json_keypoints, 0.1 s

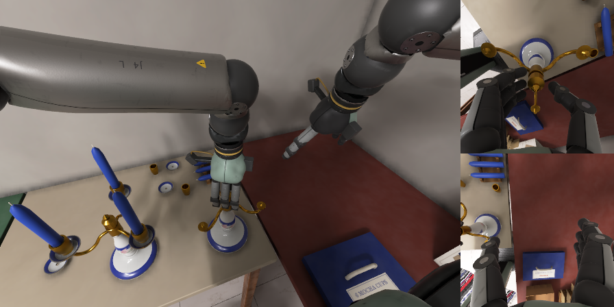R 432 -360 310, 33 -10 -94, 6 -99 13, 126, tips 0 -75 145, 23 74 147, 0 74 147, -23 74 147. L 435 -136 202, 0 0 -100, 86 -51 0, 36, tips 0 28 145, 23 -26 147, 0 -26 147, -23 -26 147. Base. Camera 133 -31 620, 71 -25 -66, -34 -94 0
{"right": {"points": [392.5, -347.5, 423.1, 427.8, -287.3, 301.2, 436.1, -431.9, 319.7], "thumb": [0.0, -75.3, 145.1], "index": [23.0, 73.6, 146.7], "middle": [0.0, 73.6, 146.7], "ring": [-23.0, 73.6, 146.7]}, "left": {"points": [435.0, -136.4, 321.9, 459.3, -150.8, 202.0, 411.1, -121.9, 201.9], "thumb": [0.0, 28.0, 144.6], "index": [23.0, -25.7, 146.7], "middle": [0.0, -25.9, 146.8], "ring": [-23.0, -25.8, 146.8]}, "base": [0.0, 0.0, 0.000]}

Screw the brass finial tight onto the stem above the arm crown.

{"right": {"points": [393.0, -347.2, 422.9, 428.3, -287.1, 301.0, 436.6, -431.8, 319.5]}, "left": {"points": [438.1, -136.1, 322.1, 466.2, -137.6, 202.1, 409.9, -134.3, 202.1], "thumb": [0.0, 28.0, 144.4], "index": [23.0, -25.6, 147.0], "middle": [0.0, -27.0, 147.1], "ring": [-23.0, -26.2, 146.9]}, "base": [0.1, 0.0, 0.000]}
